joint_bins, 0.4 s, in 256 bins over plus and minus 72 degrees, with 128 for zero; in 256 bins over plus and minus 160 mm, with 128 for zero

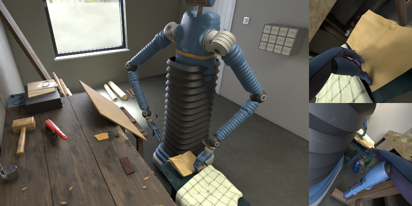R joints 36 42 -110 93 -20 2 50, 276 -98 410, -2 21 -98, 9 97 21, 116, tips 16 -20 141, 26 152 119, 4 172 118, -17 156 119. L joints -41 20 -4 99 0 -21 21, 186 358 382, -2 0 -100, -100 0 2, 58, tips 15 -5 144, 23 -78 142, 6 -78 142, -10 -78 137. Torso joints 446. Camera 1142 1066 1569, -51 -71 -48, -81 58 1

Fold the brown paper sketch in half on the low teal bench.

128 128 128 128 128 128 128 255 128 128 128 128 128 128 128 128 128 128 128 128 128 128 128 127 128 128 128 127 128 128 128 128 128 128 128 128 128 128 128 128 128
